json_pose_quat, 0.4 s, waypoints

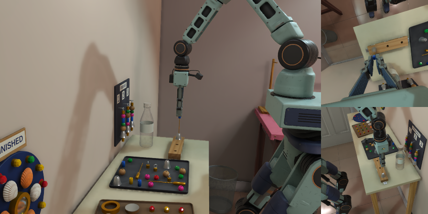R 450 -189 154, 0 1 -100, -1 100 1, 11. Base. Camera 341 1151 499, 14 -96 -24, -99 -15 4
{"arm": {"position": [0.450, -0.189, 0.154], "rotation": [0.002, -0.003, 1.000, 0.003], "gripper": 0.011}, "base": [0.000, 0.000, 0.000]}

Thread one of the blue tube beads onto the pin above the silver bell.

{"arm": {"position": [0.449, -0.189, 0.100], "gripper": 0.000}}
